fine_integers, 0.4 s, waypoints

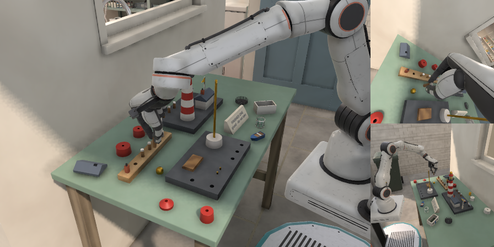R 529 409 152, 1 -20 -98, 99 -15 4, 0, tips 21 49 177, 23 78 178, 9 64 89, -14 60 79, -31 60 72. Base. Camera -68 939 666, 57 -64 -51, -76 -65 -2
52894,40853,15246,22628,19276,-1839,11,2121,4942,17667,2323,7751,17826,943,6413,8928,-1414,6010,7949,-3123,5959,7218,0,0,0

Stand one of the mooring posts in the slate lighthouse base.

48553,38035,15347,26570,13829,-2517,0,2311,5983,17338,2501,6630,17444,941,6406,8903,-1448,5964,7991,-3068,5957,7218,-5,-6,0
